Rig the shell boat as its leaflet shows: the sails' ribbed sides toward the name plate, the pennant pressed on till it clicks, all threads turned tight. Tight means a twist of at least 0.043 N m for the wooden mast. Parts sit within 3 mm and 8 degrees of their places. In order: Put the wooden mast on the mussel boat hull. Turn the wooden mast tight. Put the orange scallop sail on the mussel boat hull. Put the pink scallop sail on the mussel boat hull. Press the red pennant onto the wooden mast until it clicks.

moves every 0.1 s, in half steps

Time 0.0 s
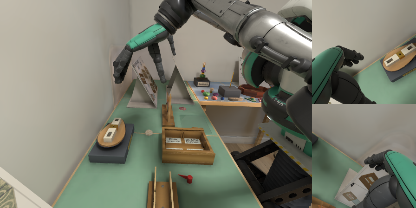C524 R510520444499600500400499503096t515488623i521606624m504606625r487607622l472604602e611496473 L493530347501600501600499498096t515512623i521394624m504394625r487393622l472396602e547514274

hold
E492493
E475478
E460465
E461465
hold
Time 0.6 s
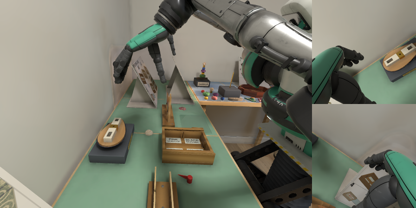C524 R510520444499600500400499503096t515488623i521606624m504606625r487607622l472604602e611496473 L493530347501600501600499498096t515512623i521394624m504394625r487393622l472396602e547514274

hold
hold
hold
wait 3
Rm500499500
Ri498500500m500485500r500492501l500499501
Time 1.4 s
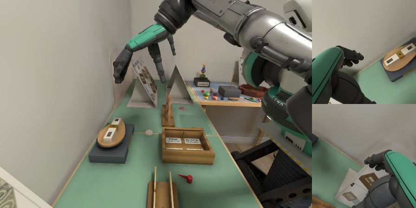C524 R510520444499600500400499503096t515488623i521606624m504605625r487607622l472604602e611496473 L493530347501600501600499498096t515512623i521394624m504394625r487393622l472396602e547514274

Ri496500500m500453485r500462496l502480507
Ri495500500m501445465r502437471l505448498
Rm502458453r502446450l507437471
Ri498500500m502482464r502473451l505458452
Rr501495472l502486464
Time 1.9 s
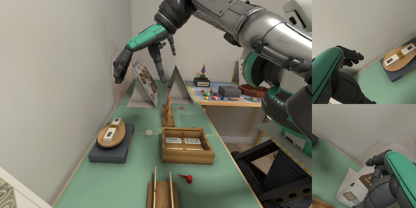C524 R510520444499600500400499503072t515488623i516604624m506544577r489540572l479537570e611496473 L493530347501600501600499498096t515512623i521394624m504394625r487393622l472396602e547514274

Rl500500482
hold
Rt500505501i500495501m500500499r500500499l501501496 L510500490
Rt500511501i500489501 L526500473
R502498499t500512501i500489501 L543498455
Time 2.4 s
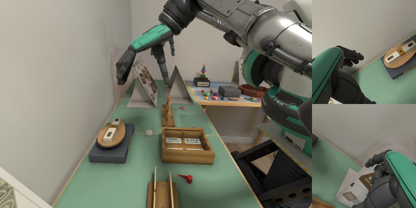C524 R510520444499600500400499503060t515496624i516597625m506544574r490540566l479539560e611496473 L496530344500600501600500498096t515512623i521394624m504394625r487393622l472396602e548514271

Rt500511499i499488495 L558498439
Rt500511494i500487488 L566500430
Rt500512486i501486483 L568500426
Rt500511484i501489487 L567498427
Rt501509488i501490494 L566500430e554504433
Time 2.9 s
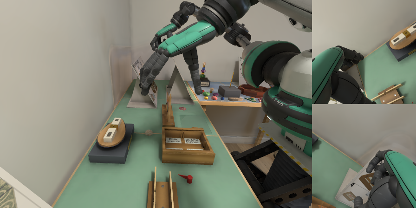C524 R510520444499600500400499503031t516514610i516576608m506544574r490540566l479539560e611496473 L514530325500600501600500498096t515512623i521394624m504394625r487393622l472396602e558518252

Rt501511494i500495499 L558500439
Rt501509498i501495500 L545498454
Rt500501499i501496499 L528498472
Rt500504498i501491497m500500498r500501498l500500498 L512498489
Rt500501500i500499500m500499500r500501500l500499500 L502500496
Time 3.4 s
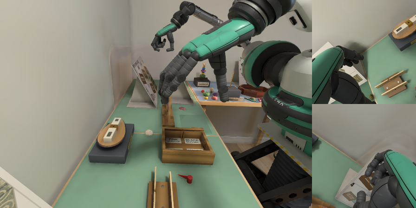C524 R510520444499600500400499503017t516523606i518566606m506544573r490540565l479539559e611496473 L522529317500600500600500498096t515512623i521394624m504394625r487393622l472396602e567519242

Rm500500501l500500501
Rt500500501m500500501r500500501l500500501
hold
R506502506500502500500
R511510515500504500500
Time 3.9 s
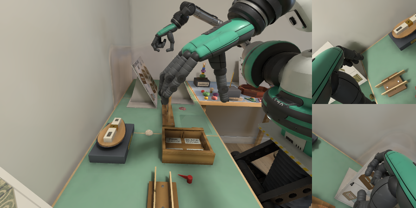C524 R511520445499600500400499504017t516524607i517569608m506543574r490540566l479539560e611496473 L522530316500600500600500498096t515512623i521394624m504394625r487393622l472396602e567519242

R518518524499508498500e516522512
R526522529499510498500e521530513
R529530527496510498500e523542517
R530538520496510498500e520552519
R528542509496508498500e514558517
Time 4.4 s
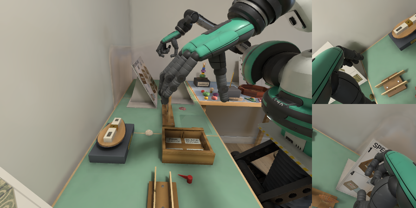C524 R518528451500600497401501513017t516524607i517569608m506543574r490540566l479539560e617507478 L522529316500600500600500498096t515512623i521394624m504394625r487393622l472396602e567519242

R525544495498506497500e504566516
R519546480498502497500e493566511
R511540464499498498500e483560507
R506534450500496500500e474560503 L500500500e499500498
R503524441502492503500e465554499 Le500500500
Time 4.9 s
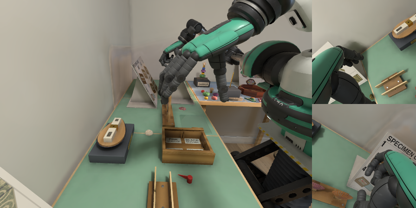C524 R521539443501600496401501513017t516524607i517569608m506543574r490540566l479539560e614524480 L522530316500600500600500498096t515512623i521394624m504394625r487393622l472396602e567519242

R501514433503490505500e459546496
R499510434503490505500e454538492
R498502441504490507500e457526490
R499498450506492506500e463518491
R501496462503494505500
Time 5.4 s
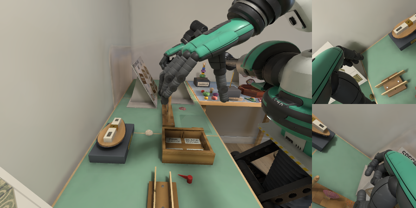C524 R521540428496600500400496504017t516524607i517569608m506543574r490540566l479539560e603533479 L522530316500600500600500498096t515512623i521394624m504394625r487393622l472396602e567519242

R502498476502496503500
hold
hold
hold
R500498500
hold
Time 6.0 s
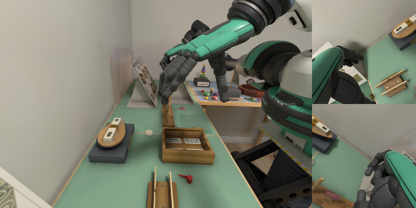C524 R521540426495600500400495503017t516524607i517569608m506543574r490540566l479539560e601534478 L522530317500600500600500498096t515512623i521394624m504394625r487393622l472396602e567519242

R501508486
R501518465
R500528444
R501536433
R500544436
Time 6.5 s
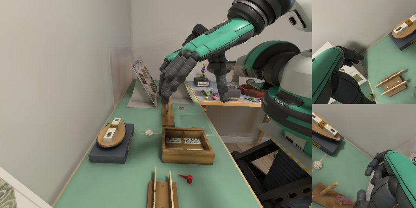C524 R521546415495600500400495503017t516524607i517569608m506543574r490540566l479539560e593539475 L522530316500600500600500498096t515512623i521394624m504394625r487393622l472396602e567519242

R501550449
R501548469
R503542489
R502526499498498501500
hold
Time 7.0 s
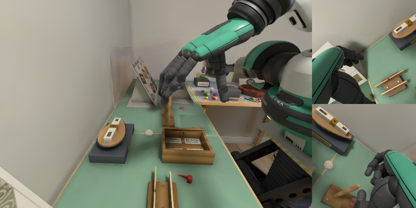C524 R521557408495600500400495503017t516524607i517569608m506543574r490540566l479539560e591544473 L522530317500600500600500498096t515512623i521394624m504394625r487393622l472396602e567519242

hold
hold
R499516503t501502500i500499500
R499534505i500498499
R499542505t501505499i501495499m500500498r500500498l500500498
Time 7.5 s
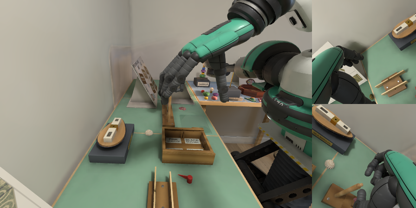C524 R520561409495600500400495502016t517525607i517568607m506543574r490540566l479539560e594544474 L522530316500600500600500498096t515512623i521394624m504394625r487393622l472396602e567519242

R499540503502502499500t500500499i500499500m500501500r500500499l501500500
R500534500t500503499i500497500m500500499r500500499l501500499
R500524500500500500500t500499501i500502501m500500501r500500501l500500501
R500514500t500499501
Rm500500501l500500501
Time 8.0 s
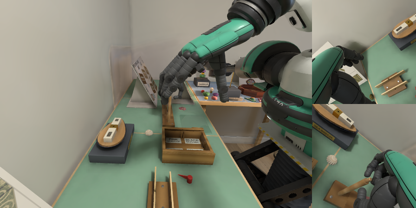C524 R520569409495600500400495503013t517527606i518567608m506544574r490540566l478539559e596545475 L522530316500600500600500498096t515512623i521394624m504394625r487393622l472396602e567519242

hold
hold
Rt500505500i500495500
hold
Ri500495500
Ri500495500
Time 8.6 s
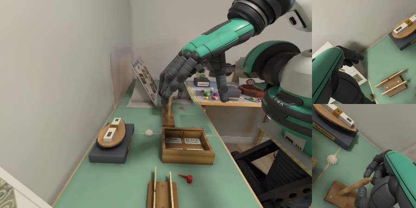C524 R520569409495600500400495503007t517531607i518563608m506544574r490540566l479539560e596545475 L522530316500600500600500498096t515512623i521394624m504394625r487393622l472396602e567519242

Rt500501500i501495500
Rt500502500i501495500
Rt500503500i501495500
Rt500504500i500495500
Rt500499499i500499499
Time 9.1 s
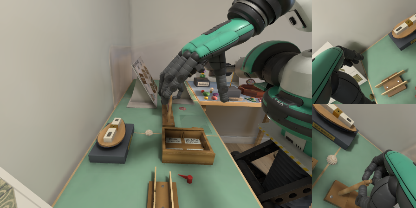C524 R520569409495600500400495503002t517533607i518557609m506544574r490540566l479539560e596545475 L522530316500600500600500498096t515512623i521394624m504394625r487393622l472396602e567519242

Rt500502498i500497498m500500498r500500498l500500498
Rt501502498m500500497r500500497l501500497
Rt501504498m500500497
Ri501496498m500500497r500500497l501501497
Rm500500497r500500497
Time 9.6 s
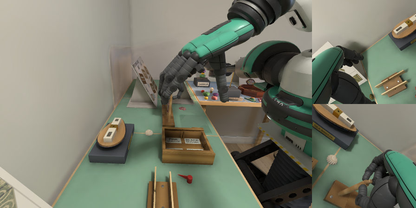C524 R520569409495600500400495503002t518534606i519557608m506544570r490540562l479540556e596545475 L522530316500600500600500498096t515512623i521394624m504394625r487393622l472396602e567519242

Rt500503499m500500497l500500498
Rt499501499i500497498m500500497r500501498l500501498
Ri500497499l500501499
R500490500
R500474500m500500501l500500501
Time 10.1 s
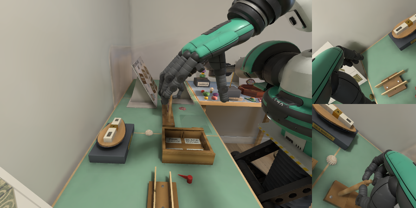C524 R520568409495600500400495503002t517534606i518557608m506544567r490541560l479541554e596545475 L522530316500600500600500498096t515512623i521394624m504394625r487393622l472396602e567519242

R493458495
R479446487e451504479
R456448472
R431460456501500502500
R418470445
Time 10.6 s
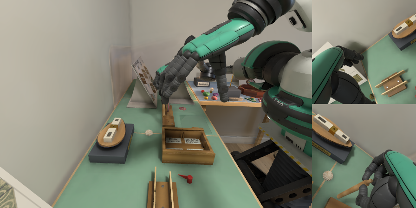C524 R509556402495600500400495503002t517534606i518557608m507544568r490541560l478541555e581548466 L522530317500600500600500498096t515512623i521394624m504394625r487393622l472396602e567519242

R414474443i501496498
R413474444500500504500t501502499
R413474444t501503499m500500499r500501499l500500499
R413474444500500504500i501495497m500501498r500501498l500500498
R413476444t500504498m500500497l500501498
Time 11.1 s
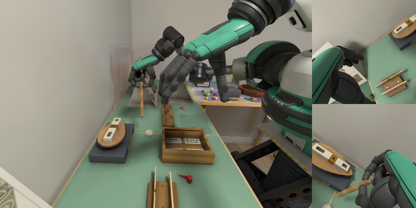C524 R485549387494600500400494503002t518534606i519557608m507544566r490542559l478541553e560546447 L522530317500600500600500498096t515512623i521394624m504394625r487393622l472396602e567519242

R413476444500500504500m500500497r499501498l500501498
R413476444m500500497r499501498e457462428
R417476448499502505500m500501498l500500499
R426478455500502507500
R443490466
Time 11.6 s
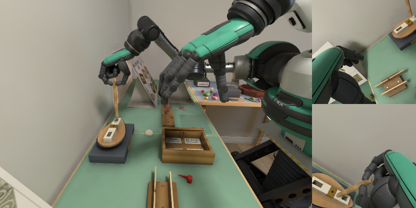C524 R464543374492600501400492503002t517534606i519557608m507545563r489543557l478541552e548536427 L522530316500600500600500498096t515512623i521394624m504394625r487393622l472396602e567519242

R465512479
R482520492499500503500
R493512500t500503499
Rt500501500i500496498m500500501l501500500
Ri500497498m500499503r500499502l501499501
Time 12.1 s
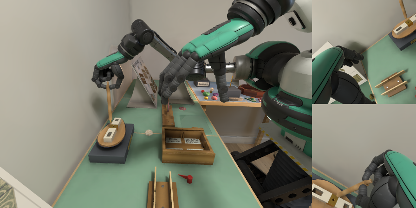C524 R460546372491600501400491503002t517534607i518556608m507545563r489543557l478541552e547536422 L522530317500600500600500498096t515512623i521394624m504394625r487393622l472396602e567519242

Rt500501499r500499503l501499502
R503506501499500498500m500499503l501499502
R506516503498500497500
R508518502500500496500
hold
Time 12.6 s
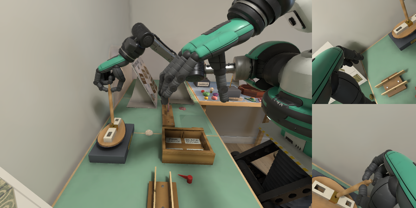C524 R462549372493600500400493503001t517534606i518557608m507544567r490542559l479540554e548537423 L522530317500600500600500498096t515512623i521394624m504394625r487393622l472396602e567519242

R502502499499500498500
hold
hold
hold
R501500502t500502499i501496497
R503504501
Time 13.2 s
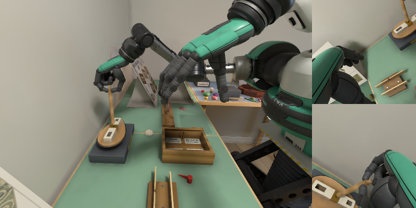C524 R462549372494600499400494503001t517534606i519557608m507544567r490542559l479540554e548537423 L522530316500600500600500498096t515512623i521394624m504394625r487393622l472396602e567519242

R503508501i501496498
R500510500
R500510500
R500510500
R500510500
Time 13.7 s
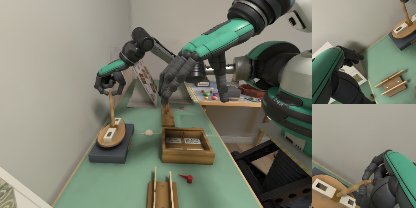C524 R462552372494600500400494503001t517534606i519557608m507544567r490542559l479540554e548539424 L522530316500600500600500498096t515512623i521394624m504394625r487393622l472396602e567519242

R502510499
R500498500m500501499r500500499
R500498500t500502499i501495497l500501499
hold
Rm500500499r500500499
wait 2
Rt501506498i501495498
Rt500501499i500501499m500500502r500500502l500500501
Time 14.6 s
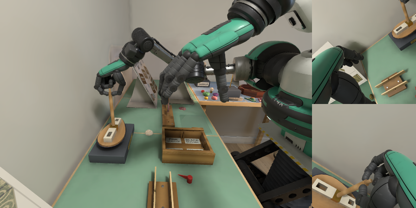C524 R462552372494600500400494503002t518534606i519557608m507544565r490542558l478541553e548539424 L522530316500600500600500498096t515512623i521394624m504394625r487393622l472396602e567519242

Rt500498500i500505500m500500503l500500502
Rt499498500i502504500m500500503r500499503l500499503
Rt496498500i505502500m500500503
Rt492500500i507499500r500500502
Rt491502500i507497500m500500502r500500502l501500501
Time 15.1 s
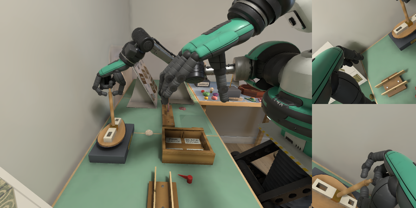C524 R462552372494600500400494503005t512532606i525560608m507544569r490541562l478540556e548539424 L522530316500600500600500498096t515512623i521394624m504394625r487393622l472396602e567519242

Rt495503500i504496500m500500502l501500501
Rt500505499i499494499
Rt504507499i496493498r500500501l500500501
Rt505507498i495493497m500500501
Rt505505499i497496499r500500501l500500501
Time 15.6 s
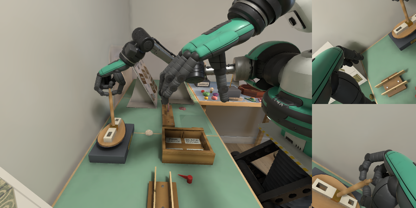C524 R462552372494600499400494503000t510536607i525554608m506544571r490541564l478540557e548539424 L522530317500600500600500498096t515512623i521394624m504394625r487393622l472396602e567519242

Rt505505498i497496498
R500500500t506504498
Rt506504497i497496497m500500501
Rt507505497i497496497
Ri497496497r500500501
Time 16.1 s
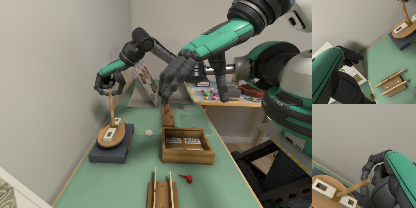C524 R462552372494600499400494503001t515534607i521556608m506544572r490541564l478540558e548539424 L522530317500600500600500498096t515512623i521394624m504394625r487393622l472396602e567519242

Rt505506497
Rt505506497i499495497
hold
Rt502499500i498502500
Rt502498499i499505500
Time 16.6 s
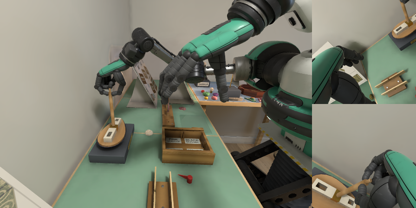C524 R462552372494600499400494503002t519534607i518558608m506544573r490541565l478540558e548539424 L522530317500600500600500498096t515512623i521394624m504394625r487393622l472396602e567519242

Rt500497500
Rt497498500i503503500
Rt492500500i507500500
Rt490502500i509497500
Rt492503500i507496500
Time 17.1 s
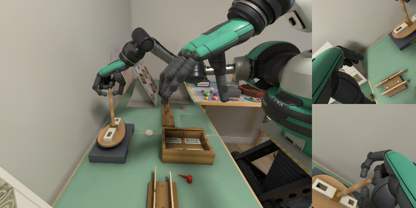C524 R462552372494600499400494503004t511533606i526560608m506544573r490541565l478540558e548539424 L522530316500600500600500498096t515512623i521394624m504394625r487393622l472396602e567519242

Rt497504500i502495499
Rt502506499i497493498
Rt505507498i495492497
Rt505506498
Rt505505498
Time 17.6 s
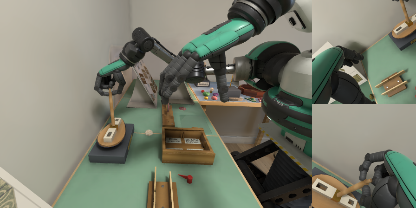C524 R462552372494600499400494503000t511536607i525554608m506544573r490541565l478540558e548539424 L522530316500600500600500498096t515512623i521394624m504394625r487393622l472396602e567519242

Ri497496498
Rt506504498
Rt506504497i496496497
Rt506505497
Rt506506497i497495497
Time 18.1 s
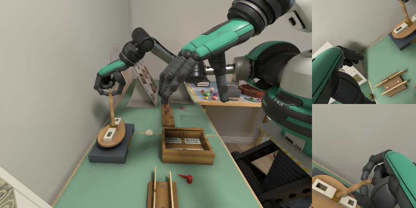C524 R462552372493600499400494503001t516534607i521556608m506544573r490541565l478540558e548539424 L522530316500600500600500498096t515512623i521394624m504394625r487393622l472396602e567519242

Rt505506497i498495497
hold
Rt502500500i499501500
Rt502498499i500504500
Ri499505500
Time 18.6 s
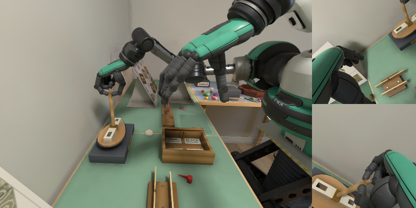C524 R462552372494600499400494503004t520533606i518559608m507544573r490541565l478540558e548539424 L522530316500600500600500498096t515512623i521394624m504394625r487393622l472396602e567519242

Rt498498499i501503499
Rt493499500i505501500
Rt490501501i509498500
Rt490502500i508497500
Rt495503500i504495499
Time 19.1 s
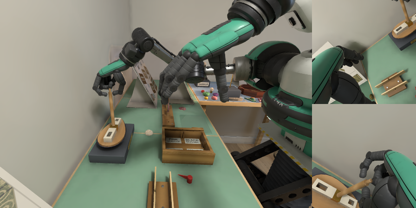C524 R462552372494600500400494503004t509533606i527559608m506544573r490541565l478540558e548539424 L522530316500600500600500498096t515512623i521394624m504394625r487393622l472396602e567519242

Rt500505499i499494499
Rt504508499i496492498
Rt506506499i496493498
Ri497496498
hold
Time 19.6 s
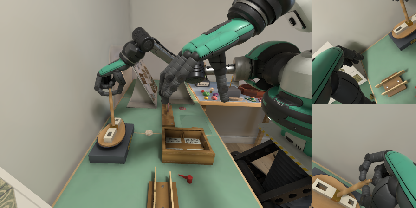C524 R462552372493600499400494503000t511536607i525554608m506544573r490541565l478540558e548539424 L522530316500600500600500498096t515512623i521394624m504394625r487393622l472396602e567519242

Rt505504497
Rt506505497i497496497
Rt506505497i496496497
Rt506505497i496496497
Rt506506497i497495497
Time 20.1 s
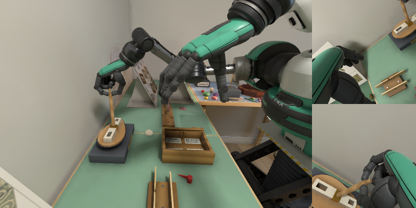C524 R462552372494600499400494503001t516534607i520557608m506544573r490541565l478540558e548539424 L522530316500600500600500498096t515512623i521394624m504394625r487393622l472396602e567519242

hold
Rt502500500i499500500
Rt502499500i500502500
Rt502498500i500505500
Rt500498499
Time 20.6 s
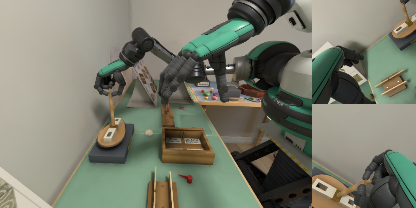C524 R462552372494600500400494503004t520533607i518560608m507544573r490541565l478540558e548539424 L522530316500600500600500498096t515512623i521394624m504394625r487393622l472396602e567519242

Rt495499499i503502499
Rt491500500i507499500
Rt490502500i509497500
Ri506496500
Rt498504500i501494499
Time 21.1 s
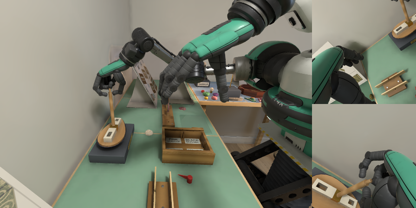C524 R462552372494600500400494503003t509534606i528558608m506544573r490541565l478540558e548539424 L522530316500600500600500498096t515512623i521394624m504394625r487393622l472396602e567519242

Rt503506499i497493498
Rt505508498i496492497
Rt505506498i497495498
Rt505505498i497496498
Ri496496498
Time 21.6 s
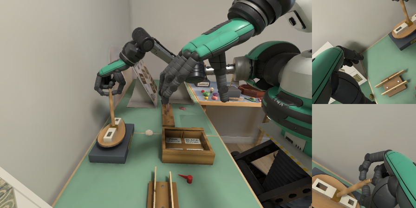C524 R462552372493600499400493503000t512536607i525554608m506544573r490541565l478540558e548539424 L522530316500600500600500498096t515512623i521394624m504394625r487393622l472396602e567519242

Rt505504498
Rt506505497i496496497
Rt506505497
Rt506506497i497495497
Rt505506497
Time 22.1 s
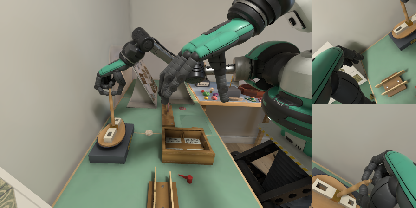C524 R462552372494600499400494503001t517534607i519557608m506544573r490541565l478540558e548539424 L522530316500600500600500498096t515512623i521394624m504394625r487393622l472396602e567519242

hold
Rt502499499i500501499
Rt502498499i500504499
Rt501498500i500505500
Rt497499500i502503500
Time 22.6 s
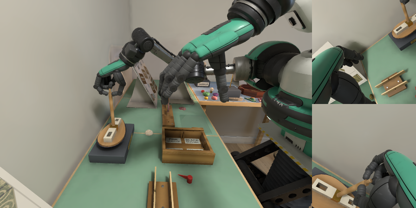C524 R462552372494600500400494503005t520532606i519561608m507544573r490541565l478540558e548539424 L522530316500600500600500498096t515512623i521394624m504394625r487393622l472396602e567519242

Rt493500500i506501500
Rt489501500i508498500
Rt491502500i508497500
Rt496503500i503495500
Rt501505499i498493498
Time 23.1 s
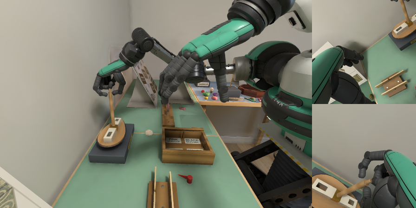C524 R462552372494600500400494503001t509534606i528557608m506544573r490541565l478540558e548539424 L522530316500600500600500498096t515512623i521394624m504394625r487393622l472396602e567519242

Rt504507498i495492497
Rt506506499i496494498
R500500500
Ri497496498
Rt505505497
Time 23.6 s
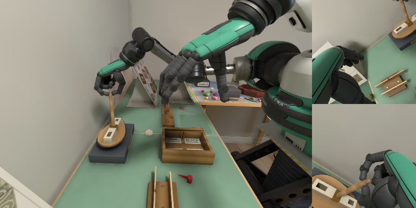C524 R462552372493600499400493503000t512536607i524555608m506544573r490541565l478540558e548539424 L522530316500600500600500498096t515512623i521394624m504394625r487393622l472396602e567519242

Rt506505497i497496497
Rt506505497i497495497
Rt506505497i497495497
Rt505506497
hold
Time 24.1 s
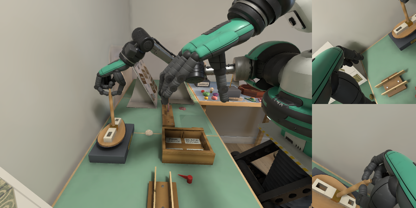C524 R462552372494600499400494503001t518534607i519557608m506544573r490541565l478540558e548539424 L522530316500600500600500498096t515512623i521394624m504394625r487393622l472396602e567519242

Rt502500500i499500500
Rt502499499i499503500
Rt502498499i499505500
Rt499498499i500504499
Rt495499500i504502500
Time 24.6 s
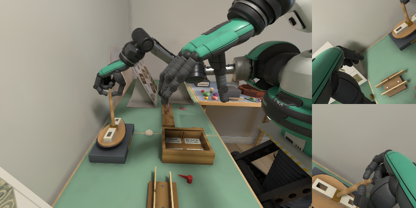C524 R462552372494600500400494503006t519532606i518561608m506544573r490541565l478540558e548539424 L522530316500600500600500498096t515512623i521394624m504394625r487393622l472396602e567519242

Rt491500501i508499500
Rt490502500i509497500
Rt493503500i505495499
Rt499505499i500494499
Rt503507499i496492498
